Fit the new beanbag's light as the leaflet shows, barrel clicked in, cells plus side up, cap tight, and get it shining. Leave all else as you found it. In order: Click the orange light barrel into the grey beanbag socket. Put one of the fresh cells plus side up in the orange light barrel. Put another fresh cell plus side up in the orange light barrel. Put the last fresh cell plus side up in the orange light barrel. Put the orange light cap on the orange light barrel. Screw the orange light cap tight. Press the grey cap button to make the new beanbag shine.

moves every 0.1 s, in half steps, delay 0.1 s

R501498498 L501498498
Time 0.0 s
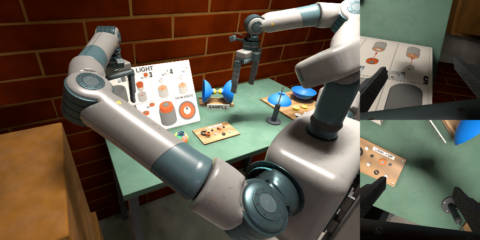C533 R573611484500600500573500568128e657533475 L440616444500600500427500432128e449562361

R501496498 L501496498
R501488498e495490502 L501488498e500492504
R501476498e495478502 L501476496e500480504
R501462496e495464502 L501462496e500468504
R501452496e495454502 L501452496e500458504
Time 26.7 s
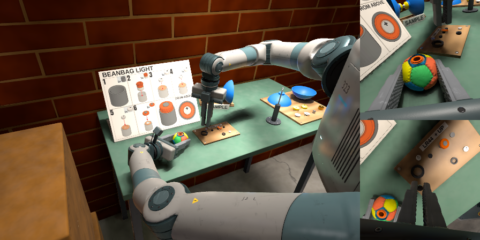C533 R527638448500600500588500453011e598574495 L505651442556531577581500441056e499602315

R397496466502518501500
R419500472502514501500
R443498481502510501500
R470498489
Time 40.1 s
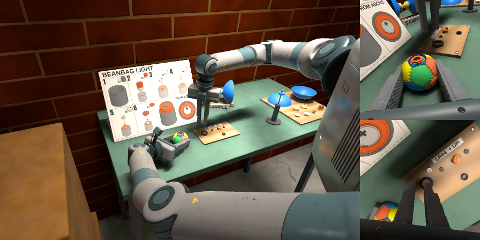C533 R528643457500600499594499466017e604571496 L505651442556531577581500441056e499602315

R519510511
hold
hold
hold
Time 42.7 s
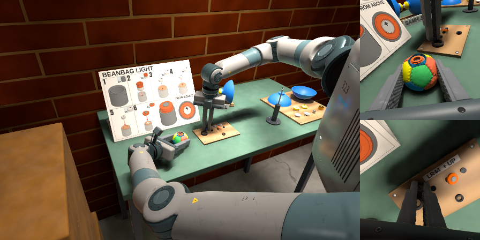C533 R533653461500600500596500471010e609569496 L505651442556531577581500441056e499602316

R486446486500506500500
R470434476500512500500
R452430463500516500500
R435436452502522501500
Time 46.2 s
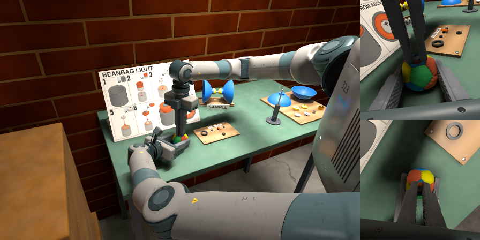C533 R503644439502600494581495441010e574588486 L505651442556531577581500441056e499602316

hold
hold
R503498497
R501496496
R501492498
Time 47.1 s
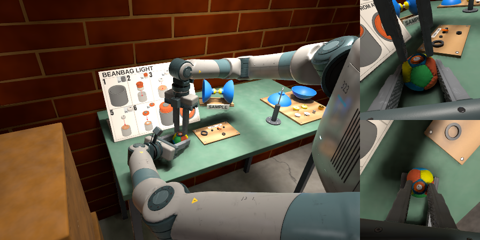C533 R503641439502600494581495441029e574587486 L505651442556531577581500441056e499602316

R562482527496528511500
R577490535494534515500
R584496538493536514500
R585498540493538514500
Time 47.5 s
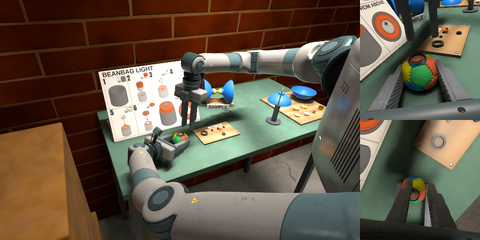C533 R512638444495600492572498431029e588581492 L505651442556531577581500441056e499602316

R587502541493538514500
R589506542493536514500
R593514543493536514500
R596520546493534514500
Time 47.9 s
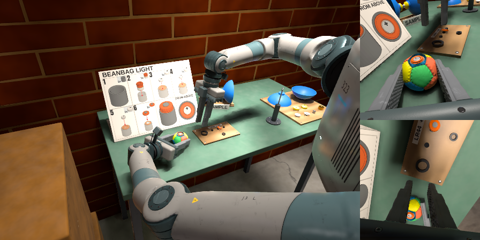C533 R527639451484598490555500416029e612563497 L505651442556531577581500441056e499602316

R596526546493534514500
R592528545493532514500
R579524536493526512500
R560518527495520509500
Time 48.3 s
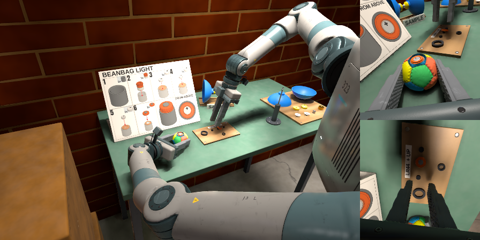C533 R543643460474596491536501407029e628535495 L505651442556531577581500441056e499602316

R539512515498512506500
hold
hold
R503498499
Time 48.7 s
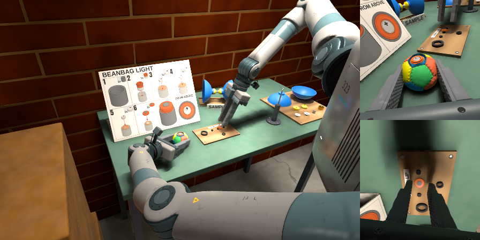C533 R551646464469595491528500404029e632526493 L505651442556531577581500441056e499602316

hold
hold
R497508497501502503500
R493518497504502506500
R491524497504502508500
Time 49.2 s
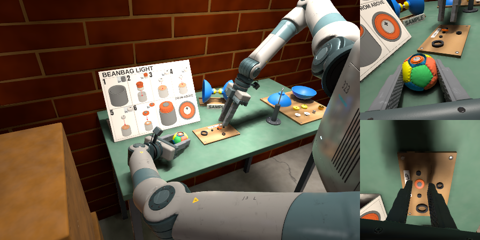C533 R551646464468594491527500404029e632526493 L505651442556531577581500441056e499602316

R491524497504500506500
R493520497
R493518495
hold
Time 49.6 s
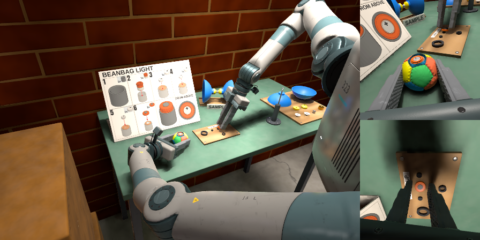C533 R549651464465593493527503404029e631531494 L505651442556531577581500441056e499602316

hold
hold
R503498497500500500482
hold
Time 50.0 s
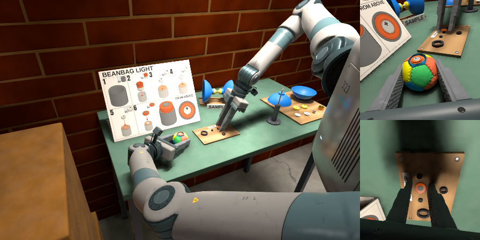C533 R549652464465594494527503404029e630533494 L505651442556531577581500441056e499602316

hold
hold
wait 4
R505482498
R508466496500498500500
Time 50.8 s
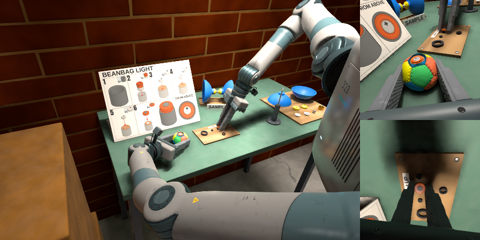C533 R549652464465594493527503404020e630533494 L505651442556531577581500441056e499602316

R500456494503488499500
R489460490505476498500
R476468485508466496500
R466470481508460496500
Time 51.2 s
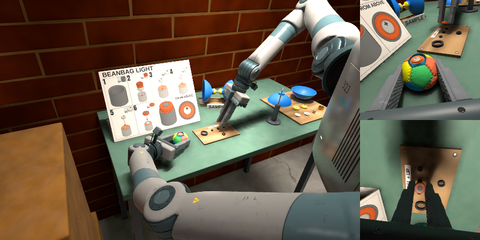C533 R548646463467594492535505406020e631528493 L505651442556531577581500441056e499602316

R463472480508458495500
R462472477508456495500
R460474476508458495500
R460476476508458495500
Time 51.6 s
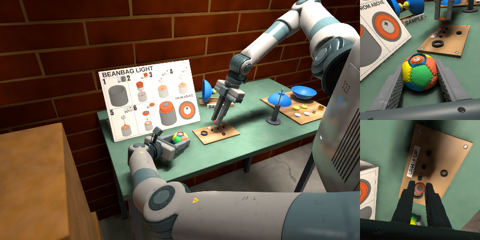C533 R541641460472595489558508419020e628531495 L505651442556531577581500441056e499602316

R457478478508458495500
R457482478510456495500
R459486478510456495500
R461488479510458495500
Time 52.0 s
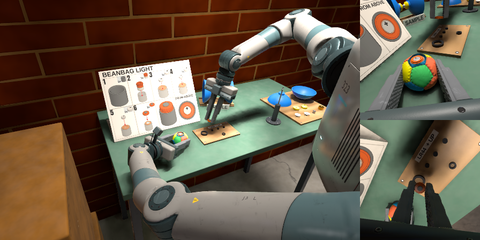C533 R534638456478597488577510437020e623544497 L505651442556531577581500441056e499602316

R461490479508458495500
R459494478508458495500
R459496478508458495500
R457498478510458495500
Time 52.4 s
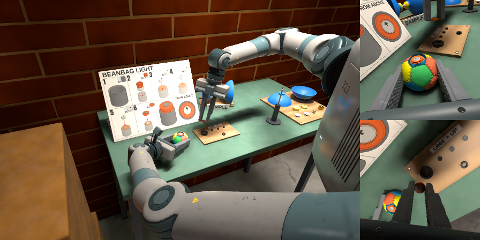C533 R527637453484598488591509459020e615561497 L505651442556531577581500441056e499602316

R457498478510456495500
R457498478510456495500e421568483
R457498478510456495500e419556483
R457500478510458495500
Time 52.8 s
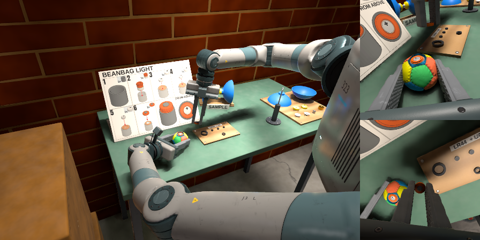C533 R519637449490599490599508485020e603575495 L505651442556531577581500441056e499602316

R457500478510458495500
R456498480510458495500
R456498480510458495500
R456498480510458495500
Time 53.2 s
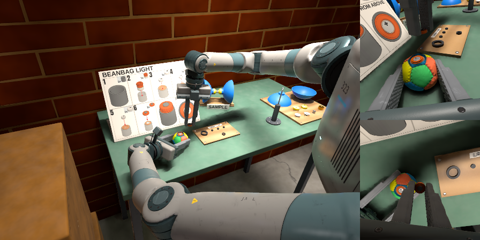C533 R511637446495600494599505511020e589583491 L505651442556531577581500441056e499602315

R458498480508458495500
R460498481508462496500e436508478
R468498484508470496500e449494488
R479498488505478498500e462488492
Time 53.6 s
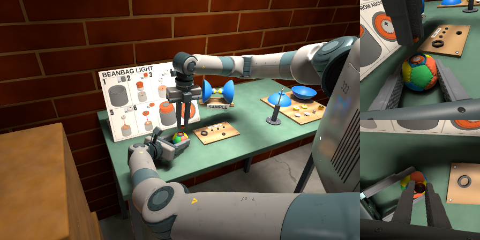C533 R504637443499600498594501535020e577587487 L505651442556531577581500441056e499602315

R489498494e478490496
R497498497502494501500
hold
hold
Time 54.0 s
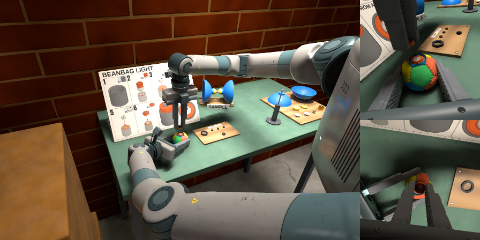C533 R502637442500600500591500542020e572585486 L505651442556531577581500441056e499602316

hold
R504506489
R507516481
R508522479
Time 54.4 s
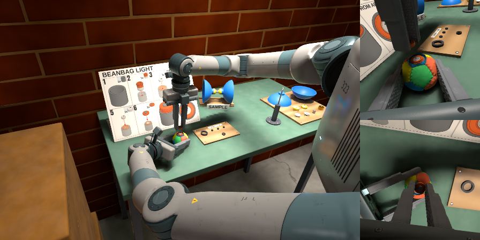C533 R502638441500600500591500542020e572585486 L505651442556531577581500441056e499602315

R506522483
R504518489
R503514493
R501512496
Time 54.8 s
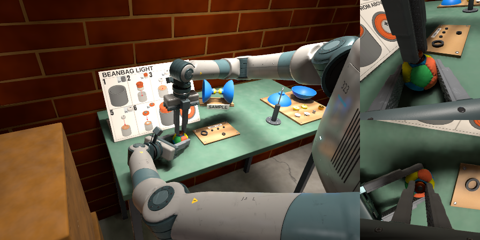C533 R503642439500600500591500542020e572587485 L505651442556531577581500441056e499602316

R501510496
R503506499
hold
hold
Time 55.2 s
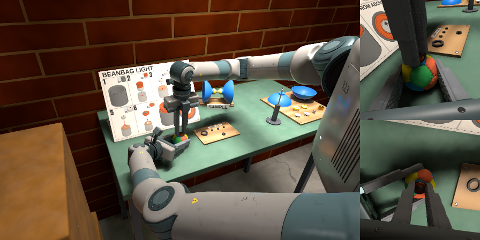C533 R503643439500600500591500542020e573588485 L505652442556531577581500441057e499602316

R503502499500514500500
R503502499500528500500
R503502499500548500500
R502502501500566500500
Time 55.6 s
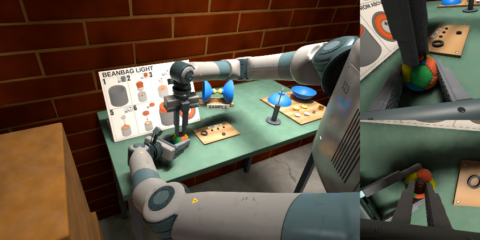C533 R503643439500600500594500533020e573588485 L505652442556531577581500441057e499602316

R502502501500590500500
R503502499500608500500
R501502498500622500500e497504497
R501502498500626500500
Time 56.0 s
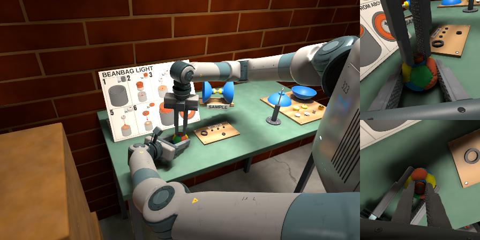C533 R503643439500600500598500480020e573590484 L505652442556531577581500441056e499602316

R501502498500628500500
R501502498500628500500e498502499
R501502498502628501500e497496501
R500502500502628501500
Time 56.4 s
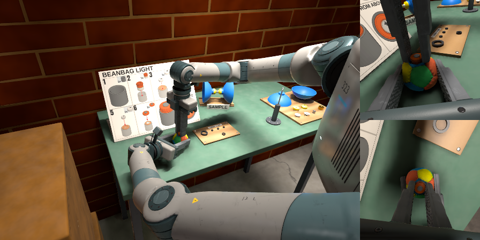C533 R503643439500600499557499418020e573591484 L505652442556531577581500441056e499602316

R500502500502628501500e499506497
R502502501500628500500e498498499
R502502501500628500500
R502502501500628500500
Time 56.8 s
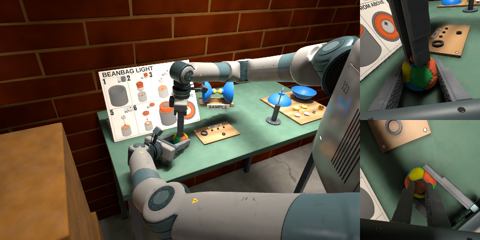C533 R503643439500600499484500401020e573590484 L505651442556531577581500441056e499602316

R503502499502628501500e497502497
R503502499503628499500e496494500
R503502499503628499500
R501502498501628498500e497506497
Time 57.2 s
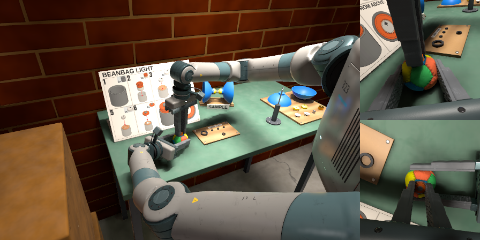C533 R503643439500600500420500440020e573590484 L505652442556531577581500441056e499602316

R501502498500628500500e496498500
R502502501500624500500
R502500501500610500500
R503500499500590500510
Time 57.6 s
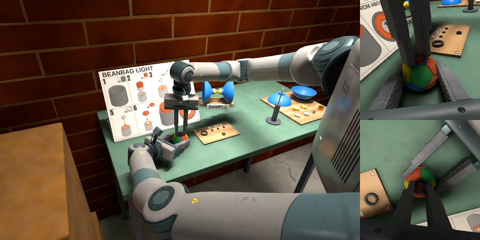C533 R503643439500600500401500510020e573590484 L505652442556531577581500441056e499602316

R501500498503558499509
R501498498503530499500
R501494498
hold
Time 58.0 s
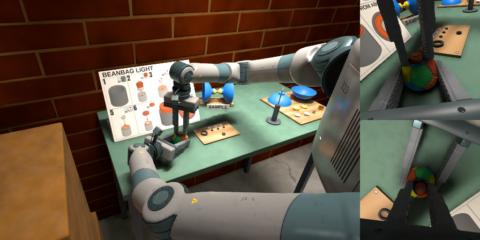C533 R503644439500600500409500542029e573592483 L505651442556531577581500441056e499602315

hold
hold
R501496498500474500500
R501496498500444500500
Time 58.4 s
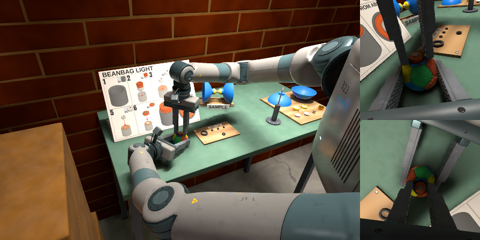C533 R503643439500600500409500542029e573592483 L505651442556531577581500441056e499602315

R501496498500410500500
R501498496500388500500
R503498497500376500500
R503498497500370500500
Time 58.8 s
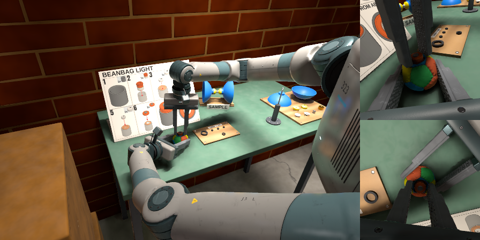C533 R503643439500600500401500489029e573590484 L505651442556531577581500441056e499602315

R501498498500368500500
R501498498500368500500
R501498498498370499500
R501496498498370499500
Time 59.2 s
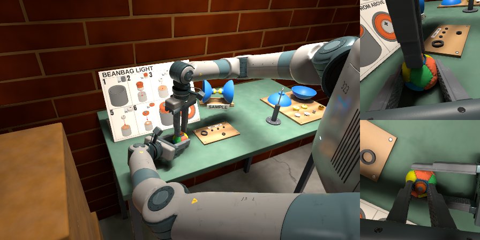C533 R503643439500600501438501422029e572586486 L505651442556531577581500441056e499602315

R503498499500370500500
R503498499499368502500e498478506
R501498496499368502500
R501496496500368500500
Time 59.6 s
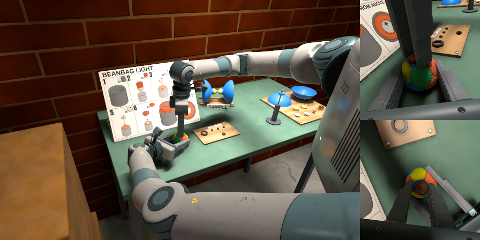C533 R503643439500600500512500401029e572583487 L505651442556531577581500441056e499602315

R501496498500370500500
R501498498500370500500
R503498499500370500500
R503498497500368500500
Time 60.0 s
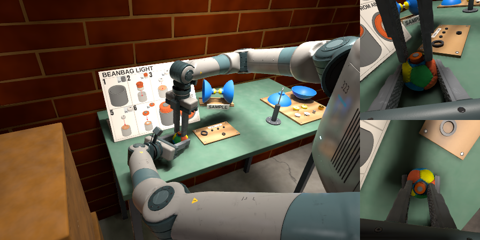C533 R503643439500600500579500438029e572580488 L505651442556531577581500441056e499602316

R503498497500368500500
R501498496500368500500
R501498498500368500500
R501498498500368500500
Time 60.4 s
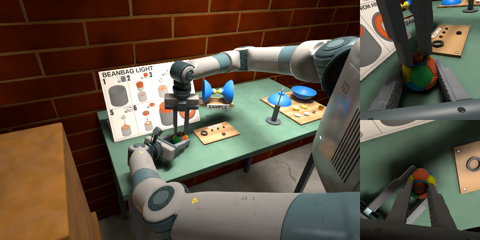C533 R503643439500600500599500513029e572578488 L505651442556531577581500441056e499602316

R501496498500370500500
R501496498500370500500
R501498498500370500500e493484502
R503498499500372500500
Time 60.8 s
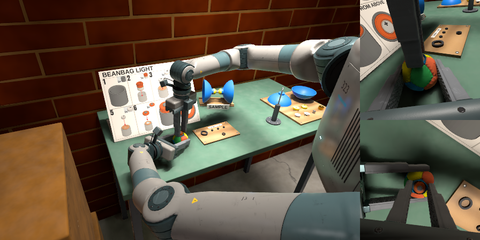C533 R503643439500600500560500580029e572576489 L505651442556531577581500441056e499602316

R503498499502386501500
R503498499502408501500
R501496498500442500500
R501498496500472500500
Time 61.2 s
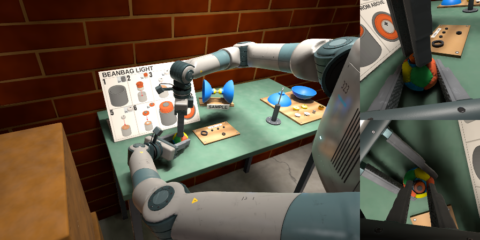C533 R503643439500600500500500600029e571574489 L505651442556531577581500441056e499602316

R501498496
R501498496500498500482
hold
hold
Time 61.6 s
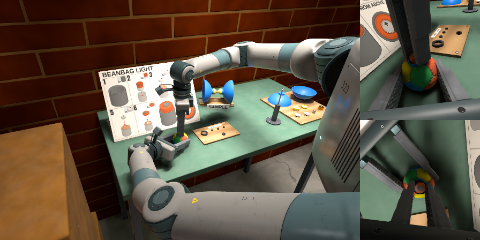C533 R503643439500600500492500600020e571573489 L505651442556531577581500441056e499602316

hold
R503498499
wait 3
R501498498500526500500
R501498498500554500500
R501498498501586498500
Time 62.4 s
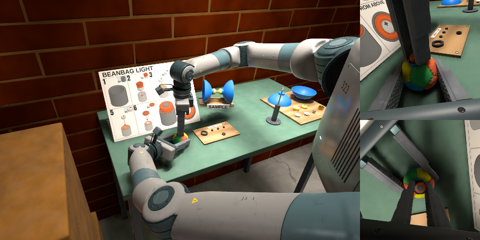C533 R503643439500600499496501600020e571573489 L505651442556531577581500441056e499602316

R501498498503606499500
R501498498502618501500
R501498498502624501500
R501498498499626502500
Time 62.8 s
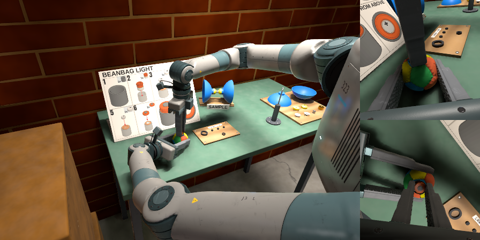C533 R503643439501600500551500586020e571575489 L505651442556531577581500441056e499602316

R501498498500626500500
R501498498500626500500e501508498
R501498498502626501500
R501496498502626501500
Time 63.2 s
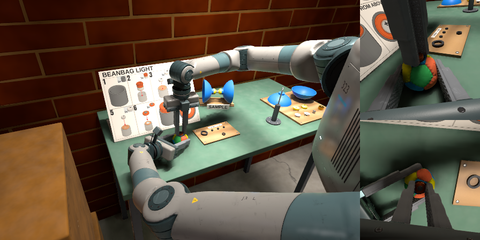C533 R503643439501600499596499527020e571578488 L505651442556531577581500441056e499602316

R500498500502624501500
R500498500502624501500
R500498500502626501500
R500496500502626501500
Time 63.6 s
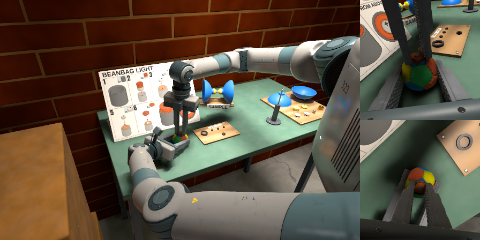C533 R503643439501600499589499454020e572579488 L505651442556531577581500441056e499602316

R503498499502626501500
R502498501502626501500
R502498501504626501500
R502498501502626501500e498510495
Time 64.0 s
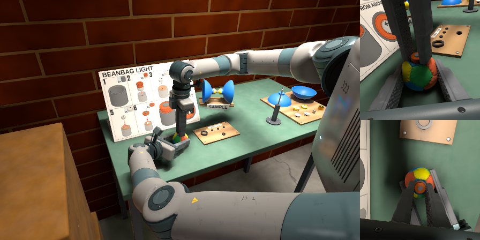C533 R503643439501600499532499405020e572582487 L505651442556531577581500441056e499602316

R502496501502626501500
R502496501503626499500
R503498499503626499500
R503498499503626499500
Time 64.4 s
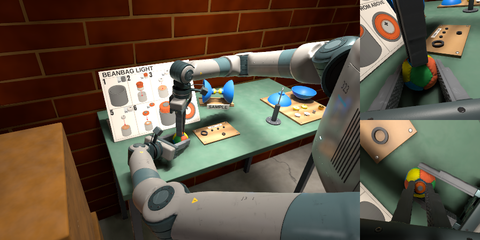C533 R503643439500600499458499409020e573584487 L505651442556531577581500441056e499602316

R503498499503622499500
R503496499503608499500
R503496499503588499500
R503498499502556501500
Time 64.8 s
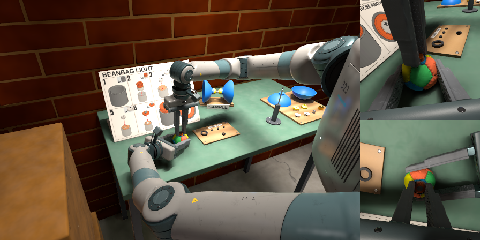C533 R503643439500600500408500460020e573587485 L505651442556531577581500441056e499602316

R503498499500528500500
hold
hold
hold
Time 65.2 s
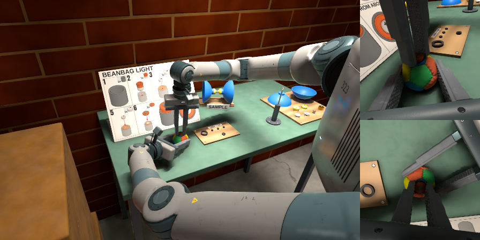C533 R503643439500600499401500484020e573588485 L505651442556531577581500441056e499602316

R503496499503510499500
R503496499503520499500
R503496499500528500500
R503498497500530500500
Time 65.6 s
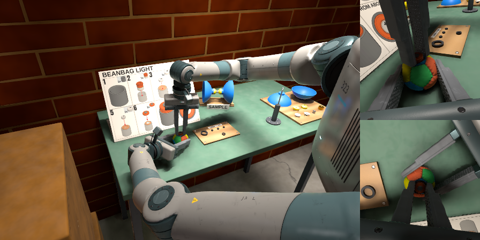C533 R503643439500600500401500489020e573589485 L505651442556531577581500441056e499602316

R503498497500530500500
R501498496501530498500
R501496498501528498500
R501496498501526498500
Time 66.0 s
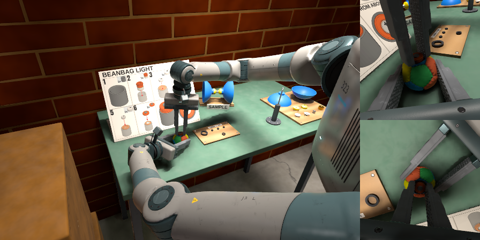C533 R503643439500600500400500507020e573590484 L506651442556531577581500441056e499602316

hold
R503498499502508501500
hold
hold
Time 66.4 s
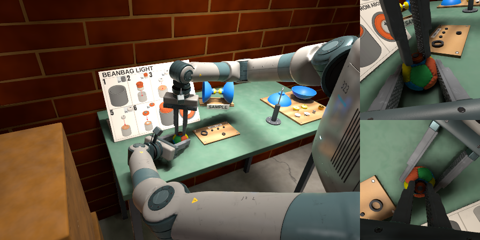C533 R503643439500600500402500518020e573590484 L505651442556531577581500441056e499602316

hold
hold
hold
R503496499
